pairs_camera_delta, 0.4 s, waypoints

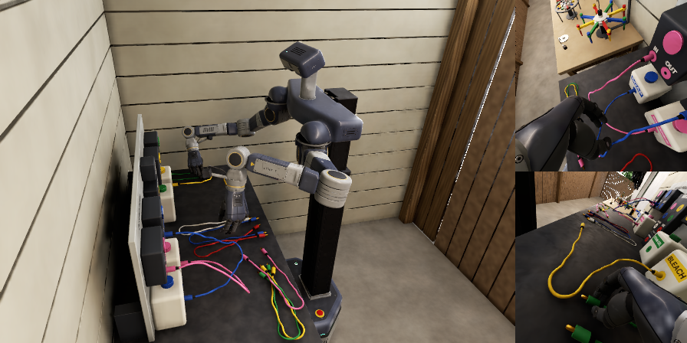R -293 23 1917, 17 86 49, 17 46 -87, 10, tips 15 32 125, 24 58 125, 6 56 126, -10 40 66, -21 39 60. L -116 174 1194, -39 62 68, -33 -79 52, 24, tips 15 -27 124, 24 -66 125, 6 -66 125, -10 -40 66, -21 -39 59. Base. Camera 1014, 2 -86 -51

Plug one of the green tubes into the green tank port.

R: position x=+0 y=-3 z=+0 rotation rx=-0.2 ry=+0.0 rz=+0.0 grip=-10 thumb thumb_x=+2 thumb_y=+24 thumb_z=-9 index index_x=-2 index_y=-12 index_z=-4 middle middle_x=+0 middle_y=-8 middle_z=-5 ring ring_x=+0 ring_y=+0 ring_z=-5 little little_x=+0 little_y=+1 little_z=-4 | L: position x=+0 y=-1 z=+0 rotation rx=+0.2 ry=+0.4 rz=-0.6 thumb thumb_x=+0 thumb_y=-2 thumb_z=+0 index index_x=+0 index_y=+2 index_z=+0 middle middle_x=+0 middle_y=+0 middle_z=+0 ring ring_x=+0 ring_y=+0 ring_z=+0 little little_x=+1 little_y=+0 little_z=-2 | base forward=+0 left=+0 turn_left=+0.0
